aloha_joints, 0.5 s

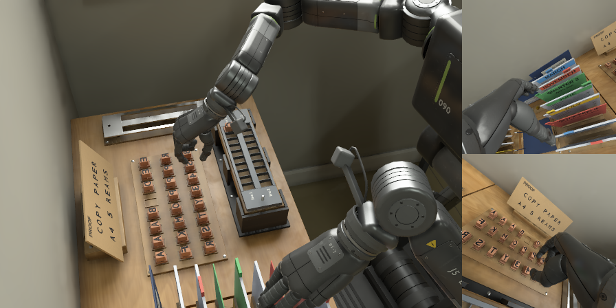R joints 77 50 -80 100 -132 71 -116, 561 -246 115, -1 1 -100, 99 -16 -1, 14, tips 15 26 124, 15 67 125, 7 43 74, -10 40 66, -22 39 59. L joints 78 37 -40 97 52 -105 37, 551 229 325, -1 0 -100, -100 0 1, 96, tips 15 12 123, 21 -106 124, 4 -106 125, -13 -107 122, -28 -104 102. Torso joints 282. Base. Camera 777 508 1015, -25 -61 -75, -93 37 1
[1.367, 0.649, -0.698, 1.698, 0.910, -1.827, 0.650, 1.00, 0.015, 0.012, 0.123, 0.021, -0.106, 0.124, 0.004, -0.106, 0.125, -0.013, -0.107, 0.122, -0.028, -0.104, 0.102, 1.350, 0.873, -1.401, 1.747, -2.312, 1.243, -2.021, 0.15, 0.015, 0.026, 0.124, 0.015, 0.067, 0.125, 0.007, 0.043, 0.074, -0.010, 0.040, 0.066, -0.022, 0.039, 0.059, 0.282, 0.000, 0.000, 0.000]

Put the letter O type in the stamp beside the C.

[1.367, 0.650, -0.697, 1.701, 0.911, -1.829, 0.652, 1.00, 0.015, 0.012, 0.123, 0.021, -0.106, 0.124, 0.004, -0.106, 0.125, -0.013, -0.107, 0.122, -0.028, -0.104, 0.102, 1.320, 0.613, -1.433, 1.407, -2.369, 1.139, -2.057, 0.15, 0.015, 0.026, 0.124, 0.015, 0.067, 0.125, 0.007, 0.043, 0.074, -0.010, 0.040, 0.066, -0.021, 0.039, 0.059, 0.282, 0.000, 0.000, 0.000]
